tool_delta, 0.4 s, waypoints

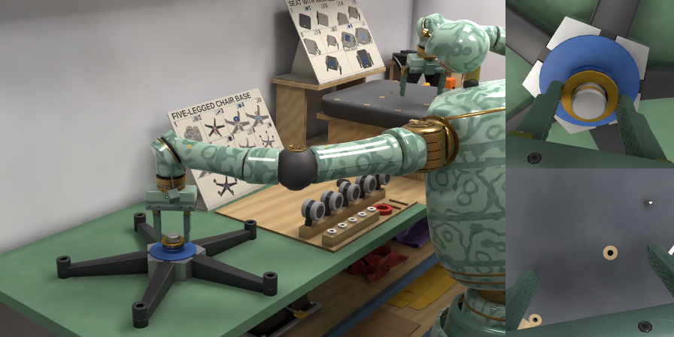R 530 484 2171, -2 97 23, 100 0 10, 110. L -183 675 1491, -1 100 1, -100 -1 6, 54. Base. Camera 758, 0 32 95, 100 0 0

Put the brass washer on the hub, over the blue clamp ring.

R500500500 L500500511500500500490 B500500500
